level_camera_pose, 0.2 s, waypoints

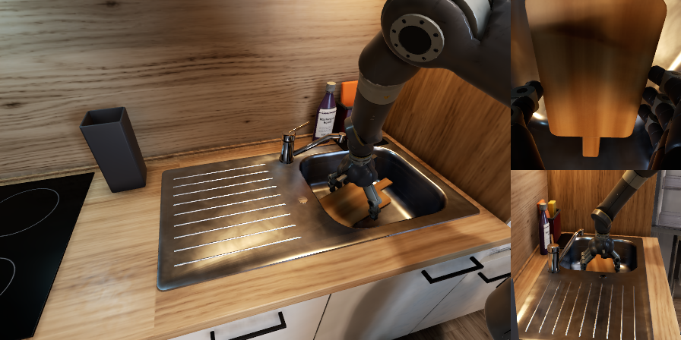R 326 598 602, 18 98 9, -45 0 89, 134, tips 0 -83 175, 30 74 178, 0 75 178, -30 75 178. Camera 1416, 0 62 78, 100 1 0
R582649400518598509455500589134t500500500i500500500m500500500r500500500

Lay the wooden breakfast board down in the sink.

R581653401518598510455499589119t500527504i500484502m500485502r500488502
